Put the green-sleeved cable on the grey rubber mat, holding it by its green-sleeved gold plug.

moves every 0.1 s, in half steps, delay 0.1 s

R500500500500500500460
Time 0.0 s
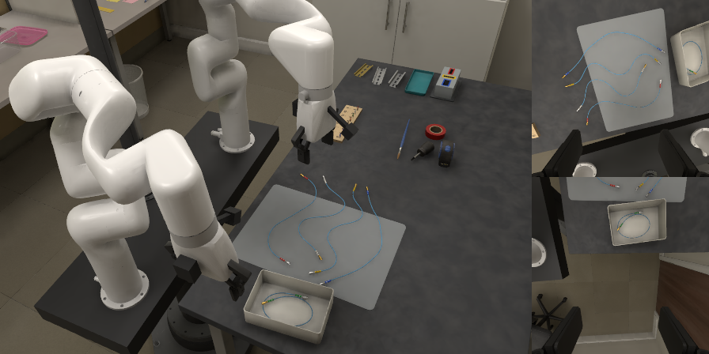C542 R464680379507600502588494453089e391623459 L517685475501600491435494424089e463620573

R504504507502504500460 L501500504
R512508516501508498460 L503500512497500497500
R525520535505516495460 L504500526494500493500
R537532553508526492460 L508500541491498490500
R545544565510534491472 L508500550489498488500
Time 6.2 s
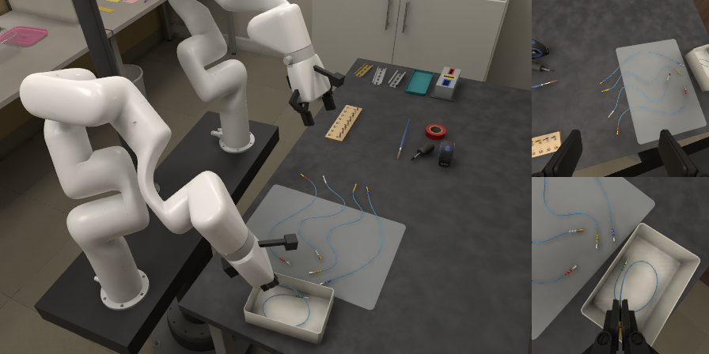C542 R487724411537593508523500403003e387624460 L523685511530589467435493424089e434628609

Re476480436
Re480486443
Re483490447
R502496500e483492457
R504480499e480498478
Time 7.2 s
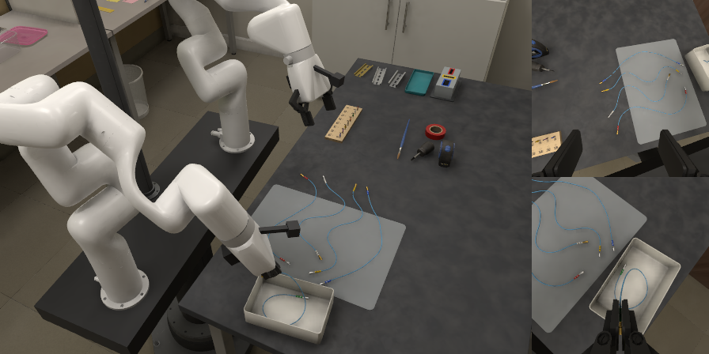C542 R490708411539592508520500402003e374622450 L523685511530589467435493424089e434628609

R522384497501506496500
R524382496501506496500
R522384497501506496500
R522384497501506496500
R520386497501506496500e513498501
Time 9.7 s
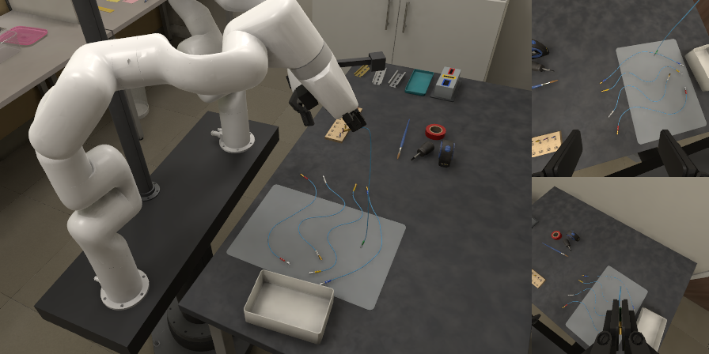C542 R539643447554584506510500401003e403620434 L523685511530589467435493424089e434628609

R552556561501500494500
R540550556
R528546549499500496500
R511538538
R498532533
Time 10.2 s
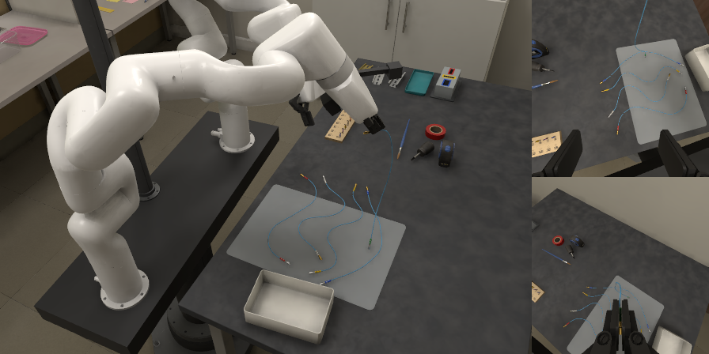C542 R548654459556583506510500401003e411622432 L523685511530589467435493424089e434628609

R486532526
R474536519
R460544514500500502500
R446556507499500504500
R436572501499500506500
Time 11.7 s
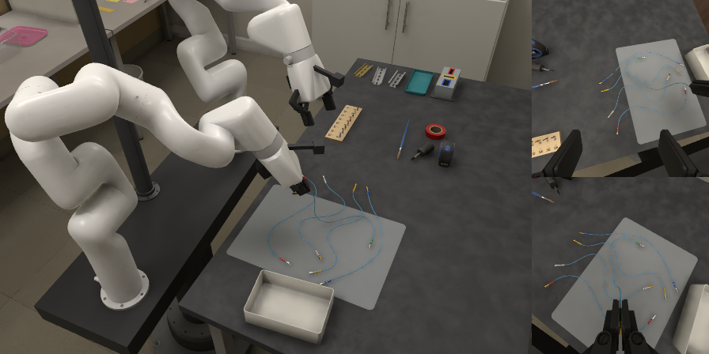C542 R504707463546589504509500400003e379621447 L523685511530589467435493424089e434628609

R425588498501500504500
R425588498
R431584496500500502500
R437578497
R448566498500500502500
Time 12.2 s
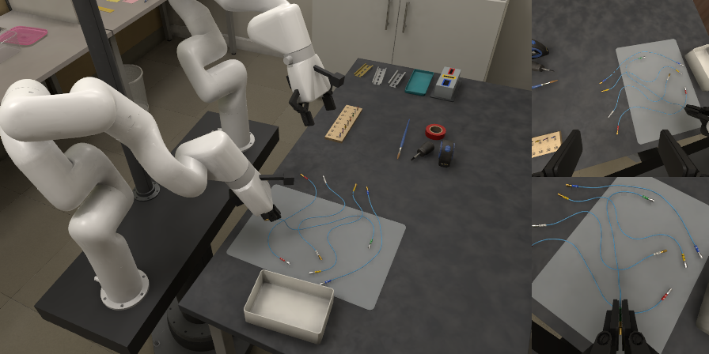C542 R486729462543590504509500400003e377621445 L523685511530589467435493424089e434628609

R458554498
R469540499
R479526499
R490514500
hold
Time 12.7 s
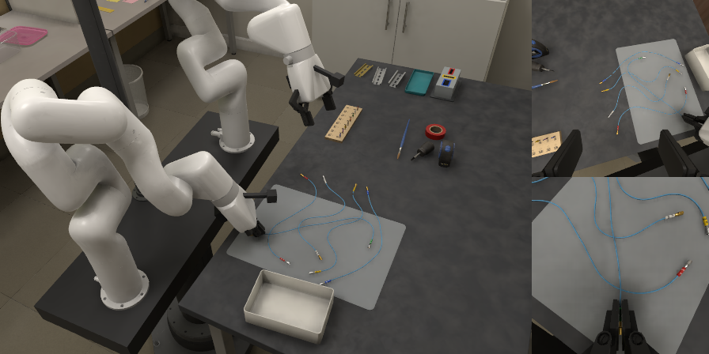C542 R478740462543590504509500400003e381620444 L523685511530589467435493424089e434628609

R498502500
hold
hold
hold
R498502500499500502516
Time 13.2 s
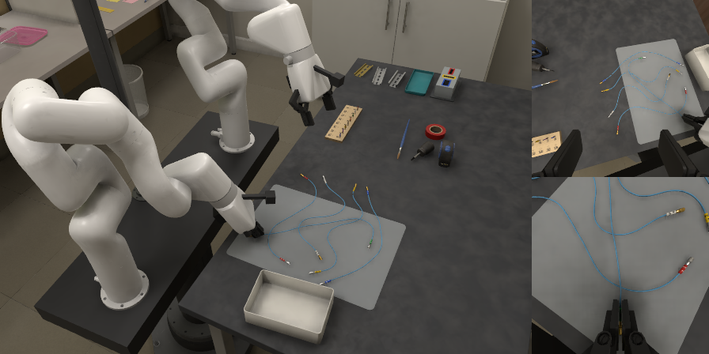C542 R478740462543590504509500400003e381620444 L523685511530589467435493424089e434628609

hold
R500502500500500500500
hold
hold
R500494500
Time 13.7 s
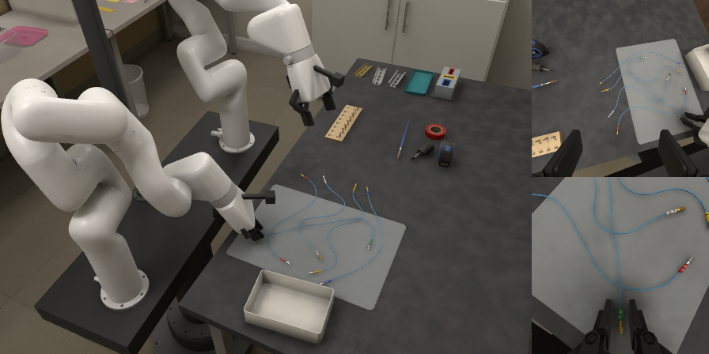C542 R477740462543590504509500400021e380620444 L523685511530589467435493424089e434628609

R496480499
R491452498e418516503
R485424499
R482404500
R479396499
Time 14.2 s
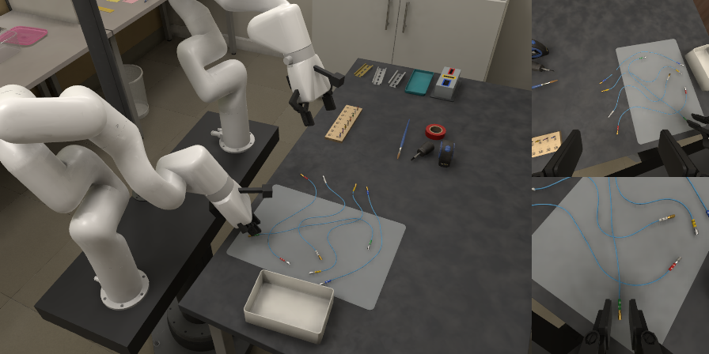C542 R475729462543590504509500400022e359626445 L523685511530589467435493424089e434628609

R481408498
R485432499
R491462498
R496484499
hold
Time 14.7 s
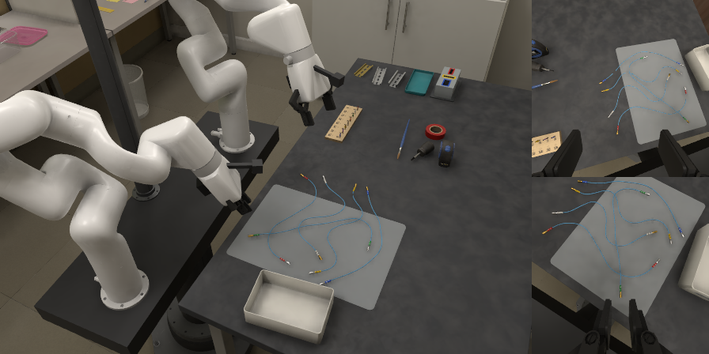C542 R471713461543590504509500400022e343636444 L523685511530589467435493424089e434628609

hold
hold
hold
hold
hold
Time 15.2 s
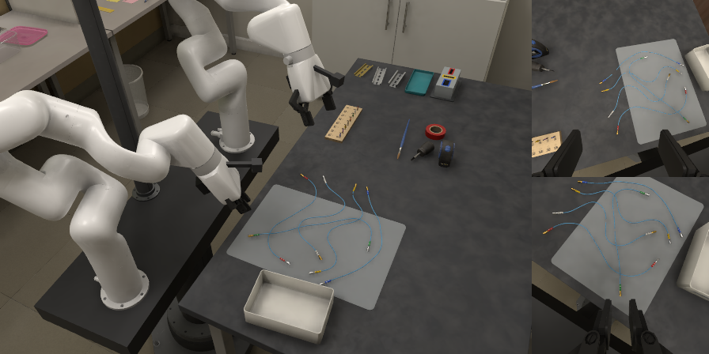C542 R471712461543590504509500400022e344636444 L523685511530589467435493424089e434628609

hold
hold
hold
hold
hold
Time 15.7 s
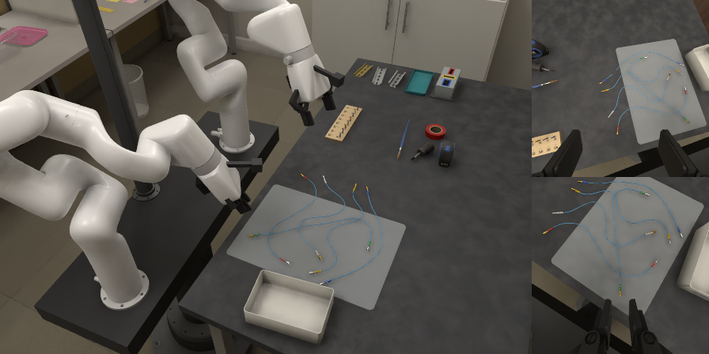C542 R471712461543590504509500400022e344636444 L523685511530589467435493424089e434628609

hold
hold
hold
hold
hold
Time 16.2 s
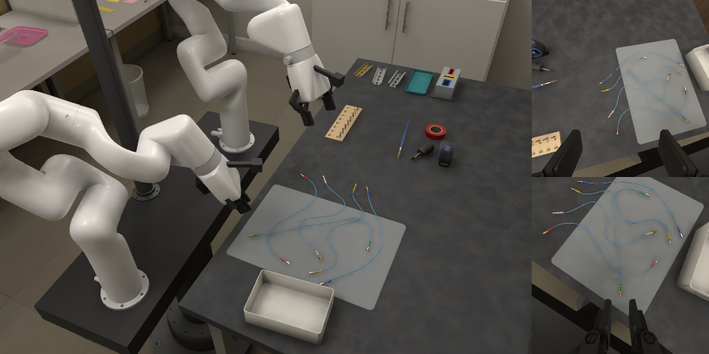C542 R471712461543590504509500400022e344636444 L523685511530589467435493424089e434628609

hold
hold
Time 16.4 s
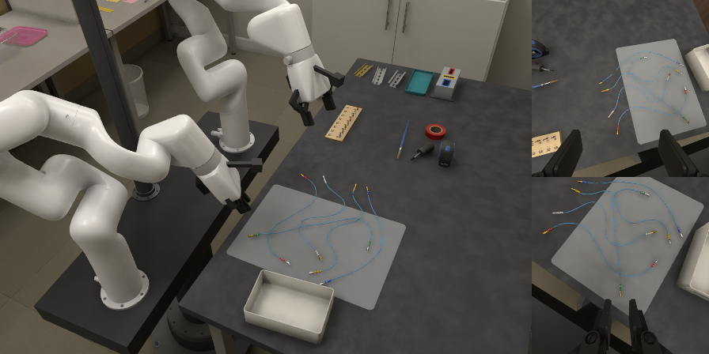C542 R471712461543590504509500400022e344636444 L523685511530589467435493424089e434628609

hold
hold
hold
hold
hold
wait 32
done
